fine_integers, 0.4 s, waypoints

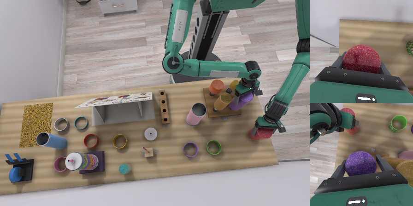R 558 26 983, 36 12 -92, 32 -95 0, 90. L 745 131 860, 48 -9 -87, -17 -99 1, 84. Base. Camera 871 -460 1975, -33 -1 -95, 10 99 -4
55843,2602,98290,-29792,-4884,-5874,8982,74502,13090,85961,29815,-2453,7726,8430,0,0,0

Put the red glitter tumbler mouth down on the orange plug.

56766,993,103648,-29812,-4610,-5993,8982,73635,13157,94177,29815,-2451,7709,7966,7,-12,1
